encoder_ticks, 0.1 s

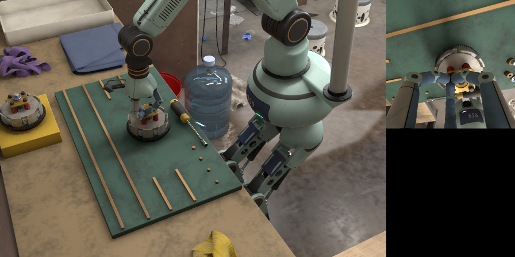R joints -4 24 99 -1 48 138, 480 34 105, -1 0 -100, -68 -73 1, 4, tips 0 -10 132, 8 5 133, -9 5 132. Torso joints 228. Base. Camera 785 989 940, -33 -67 -67, -90 44 0
2003,2319,3174,2038,2594,3613,4,0,-10,132,8,5,133,-9,5,132,228,0,0,2048

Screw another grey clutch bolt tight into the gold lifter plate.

2004,2319,3175,2038,2593,3609,0,0,-8,131,4,3,130,-5,3,130,228,0,0,2048
